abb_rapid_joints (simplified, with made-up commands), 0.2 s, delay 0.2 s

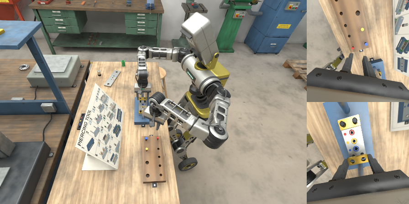R joints 85 32 -85 109 87 -94 2, 396 -91 92, -1 0 -100, 97 -26 0, 57. L joints 102 52 -90 108 100 -97 101, 419 219 176, 0 1 -100, 70 -71 0, 29. Torso joints 412. Base. Camera 631 694 921, -26 -64 -73, -95 32 5
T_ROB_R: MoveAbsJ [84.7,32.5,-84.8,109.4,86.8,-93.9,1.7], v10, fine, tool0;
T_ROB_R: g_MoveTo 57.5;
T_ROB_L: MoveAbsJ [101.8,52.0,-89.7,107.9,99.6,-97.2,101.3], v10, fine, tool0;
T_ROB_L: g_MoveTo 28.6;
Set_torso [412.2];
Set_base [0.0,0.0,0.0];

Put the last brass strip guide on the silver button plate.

T_ROB_R: MoveAbsJ [84.0,32.7,-85.2,109.7,86.0,-93.3,1.8], v30, fine, tool0;
T_ROB_R: g_MoveTo 47.5;
